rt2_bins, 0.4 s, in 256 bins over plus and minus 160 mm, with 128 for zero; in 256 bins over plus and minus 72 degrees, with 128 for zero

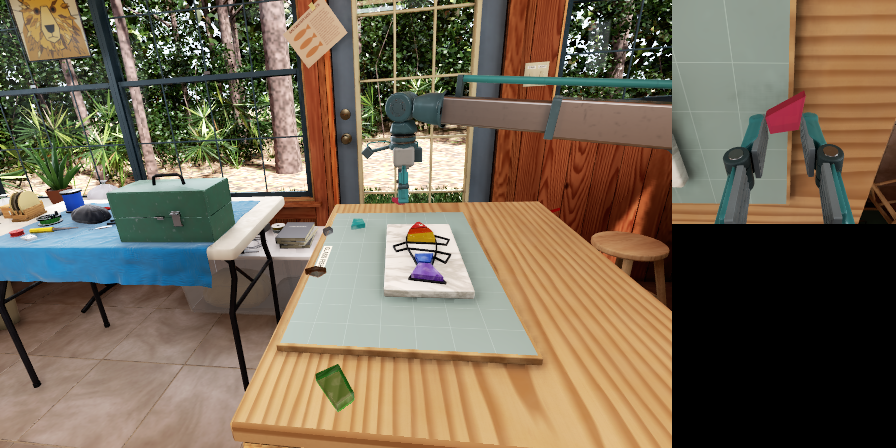R 750 -460 62, 0 0 -100, -14 -99 0, 27. Base. Camera 944 466 346, -1 -93 -36, -100 3 -6

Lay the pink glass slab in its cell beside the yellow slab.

0 116 201 135 128 128 108 204 128 128 128
